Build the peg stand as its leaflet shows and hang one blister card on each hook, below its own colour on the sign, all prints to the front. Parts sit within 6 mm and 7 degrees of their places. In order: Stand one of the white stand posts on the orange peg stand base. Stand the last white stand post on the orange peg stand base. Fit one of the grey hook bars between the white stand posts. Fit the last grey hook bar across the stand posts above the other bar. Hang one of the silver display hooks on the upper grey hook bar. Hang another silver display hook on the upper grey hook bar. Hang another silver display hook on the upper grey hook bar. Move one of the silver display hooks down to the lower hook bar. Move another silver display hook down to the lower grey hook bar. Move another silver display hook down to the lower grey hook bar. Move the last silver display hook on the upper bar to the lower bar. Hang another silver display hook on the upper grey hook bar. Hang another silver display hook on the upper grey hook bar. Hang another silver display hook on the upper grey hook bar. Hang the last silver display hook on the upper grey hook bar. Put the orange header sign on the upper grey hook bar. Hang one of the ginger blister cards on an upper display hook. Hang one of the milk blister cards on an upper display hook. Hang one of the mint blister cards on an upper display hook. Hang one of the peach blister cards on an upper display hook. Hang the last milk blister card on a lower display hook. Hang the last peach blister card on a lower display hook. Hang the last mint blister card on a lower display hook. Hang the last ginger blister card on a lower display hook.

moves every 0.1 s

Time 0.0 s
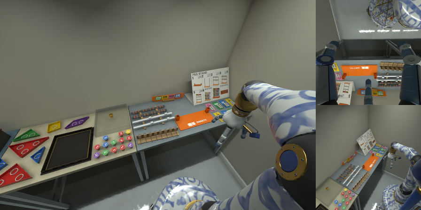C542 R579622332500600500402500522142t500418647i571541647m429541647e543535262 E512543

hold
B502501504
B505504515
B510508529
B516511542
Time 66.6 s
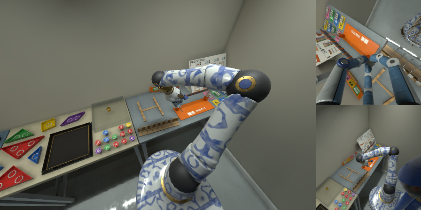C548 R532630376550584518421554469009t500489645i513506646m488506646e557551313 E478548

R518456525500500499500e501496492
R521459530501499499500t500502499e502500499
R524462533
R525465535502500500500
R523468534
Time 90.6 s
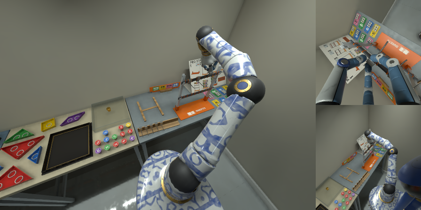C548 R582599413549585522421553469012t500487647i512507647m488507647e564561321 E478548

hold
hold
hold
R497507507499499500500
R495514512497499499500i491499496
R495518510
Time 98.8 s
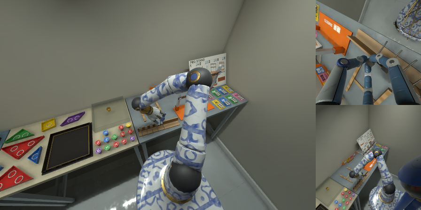C548 R504666367553583517421556475010t500489645i512505646m487506645e535566341 E478548

R500489500
hold
R500499500
hold
R502498500
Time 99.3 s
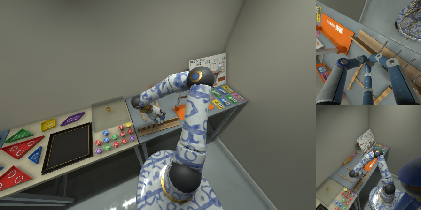C548 R505664367553583517421556475010t500489645i512505646m487506645e535564339 E478548

R513489503500500499500
R526478505i492498496
R535470507499501499500m507499497e524479472
R540465508498501498500e525479468
R541463508e523479464
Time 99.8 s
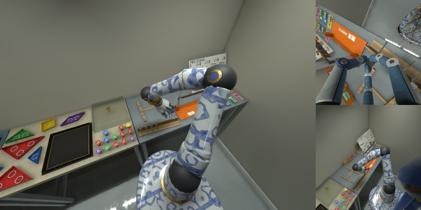C548 R518652370554583515421556474010t500489645i512505645m487506645e544555328 E478548

R541462507499500499500m508498497e519480462
R541462507499500499500e516483462
R541462508499500499500e514486464
R540462509499500499500e512490468
R540461510499500499500e511493472
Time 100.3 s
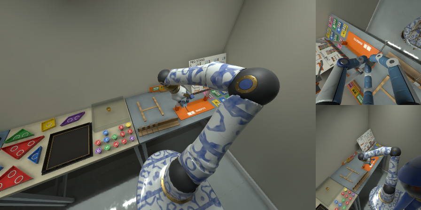C548 R543629375554583514421556473010t500489645i512506646m487506646e554547308 E478548

R541462512499500500500e511496477
R541463514499499500500e511499483
R541465518499499500500e511502491
R541467521499499501500e512505498
R541470526500499501500e512508505
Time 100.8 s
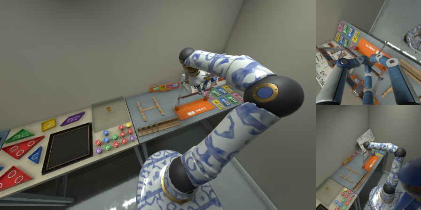C548 R565610383551585512420552470010t500489645i512506646m487506646e560547300 E478548

R540473530501498500500e511511512
R539478534501498500500e510515519
R538482538502498500500e509518526
R537487542502498500500
R534491545503498500500
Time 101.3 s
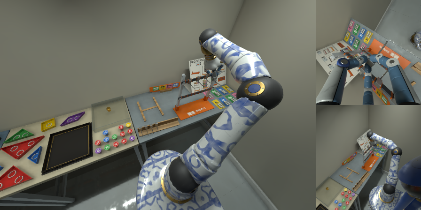C548 R586600403549586515420551468010t500489645i512506646m487506646e565555311 E478548

R530496544503498499500
R526499541503498498500
R520500533503498498500
R513501524
R505501514
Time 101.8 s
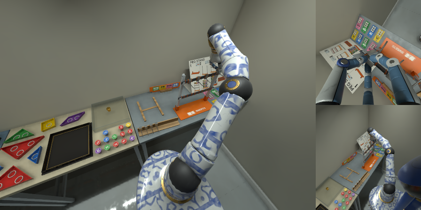C548 R597600419548586519421552468010t500489645i512506646m487506646e563566328 E478548

hold
R499501502501500499500i492498497
hold
hold
hold
hold
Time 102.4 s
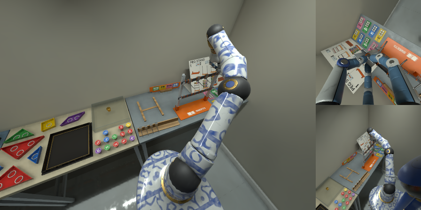C548 R597600420549585519421553468010t500489645i512506646m487506646e562567329 E478548

R497507505501500499500
R494514509
R495518508
R498518503
R500514499
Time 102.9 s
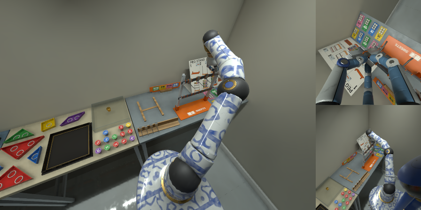C548 R595607423550584520422554469010t500489645i512506646m487506646e563569330 E478548

R500510498i491498496
R501505498
R501502499m509499496
R500501500500500500500
hold
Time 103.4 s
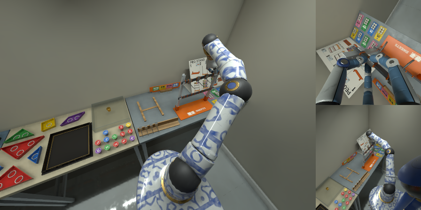C548 R596610422550584520422554469009t500489645i511506646m487506646e565569329 E478548

hold
Rt500501499i496499498m504499498
Rt500499500i499500500m500499500
Ri501501500m499500500
Rt500498500i502501500m499501500
Rt500498500i502501500m499502500
Rt500497501i502502500m498502500
